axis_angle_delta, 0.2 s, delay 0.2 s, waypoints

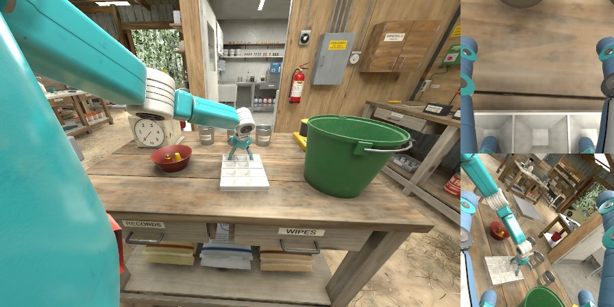R 438 -98 554, -15 99 -7, 99 14 -9, 126, tips 0 -73 123, 72 0 123, 0 72 123, -72 0 123. L 600 514 45, 39 43 -82, 91 -5 41, 126, tips 0 73 123, 73 0 123, 0 -72 123, -73 0 123. Camera 137 67 375, 59 65 -48, 74 -67 0

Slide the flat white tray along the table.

right position: 0.0 0.1 0.0; rotation: -0.86 -0.39 0.33 0.1
left position: -2.6 -0.6 -0.4; rotation: -0.36 0.46 0.81 0.9; thumb: 0.0 -0.1 0.0; index: 0.0 0.0 0.0; middle: 0.0 -0.1 -0.1; ring: 0.0 0.0 0.0
